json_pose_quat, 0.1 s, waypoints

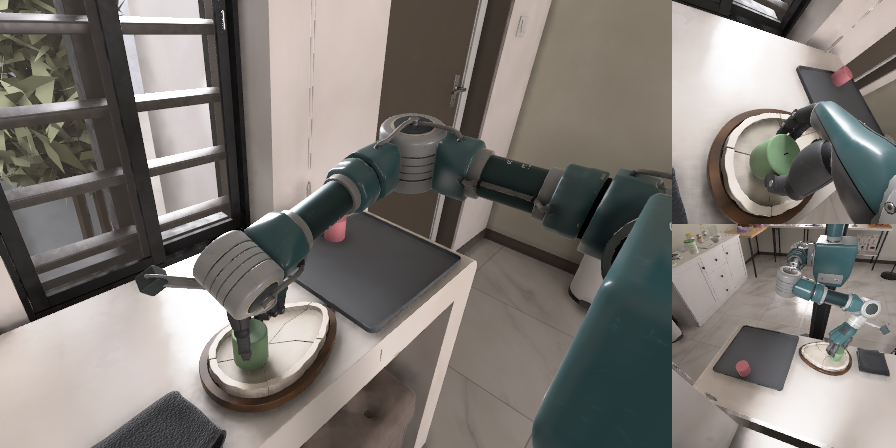R 480 120 71, 0 0 -100, 72 -70 0, 47, tips 15 13 124, 24 75 125, 6 75 125, -10 43 56, -22 42 51. Base. Camera 109 356 514, 58 -65 -49, -72 -69 6
{"arm": {"position": [0.480, 0.120, 0.071], "rotation": [0.001, 0.921, 0.390, 0.002], "gripper": 0.047, "thumb": [0.015, 0.013, 0.124], "index": [0.024, 0.075, 0.125], "middle": [0.006, 0.075, 0.125], "ring": [-0.010, 0.043, 0.056], "little": [-0.022, 0.042, 0.051]}, "base": [0.000, 0.000, 0.000]}

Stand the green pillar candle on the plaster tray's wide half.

{"arm": {"position": [0.480, 0.121, 0.069], "rotation": [0.000, 0.922, 0.387, 0.004], "gripper": 0.053, "thumb": [0.015, 0.009, 0.124], "index": [0.024, 0.078, 0.125], "middle": [0.006, 0.078, 0.126], "little": [-0.021, 0.040, 0.052]}, "base": [0.000, -0.001, -0.001]}
